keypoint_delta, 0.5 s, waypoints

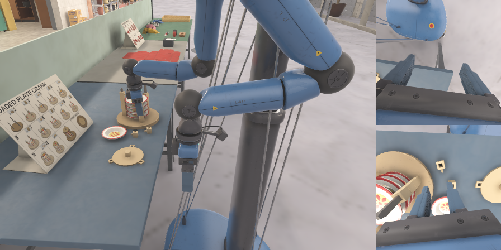R -224 558 1094, 7 99 8, 19 7 -98, 35. L 8 491 563, 0 100 0, -6 0 -100, 94. Base. Camera 681, 1 50 87, 100 -1 0

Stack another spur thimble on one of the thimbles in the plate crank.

R520573505532498493536491493 L500500500 B500500500
